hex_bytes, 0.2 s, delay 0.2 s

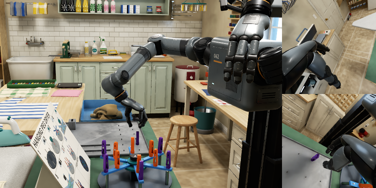R -17 490 1377, 2 100 -1, 100 -2 -2, 27, tips 17 25 123, 25 68 125, 6 69 125, -13 40 67. L 228 124 719, 1 100 0, 47 0 88, 96, tips 17 13 122, 29 -106 123, 6 -107 125, -18 -107 121. Base. Camera 605, 0 24 97, 100 -2 0

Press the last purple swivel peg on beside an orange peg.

81281481E8058057C7B88800800800800800800800800800800800800800800800800800800000800800800800800800800800800800800800800800800
